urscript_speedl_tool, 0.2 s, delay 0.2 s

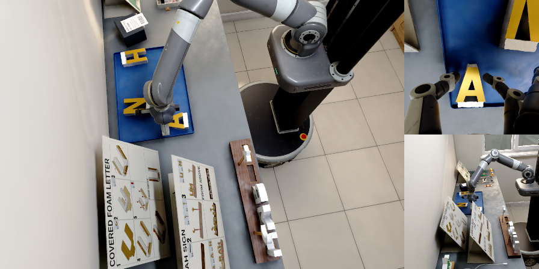R -155 1081 464, -4 100 5, -12 -5 99, 48, tips 0 -37 176, 30 125 157, 0 35 178, -30 125 157. Base. Camera 1125, 0 94 35, 100 0 0

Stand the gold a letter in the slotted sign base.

speedl(in_tool([0.003, 0.005, 0.013, 0.00, 0.00, 0.00]), a=5)
rq_move(175)
set_thumb([0.000, 0.000, 0.000])
set_index([0.000, 0.000, 0.000])
set_middle([0.000, 0.000, 0.000])
set_ring([0.000, 0.000, 0.000])
set_base([0.000, 0.000, 0.00])
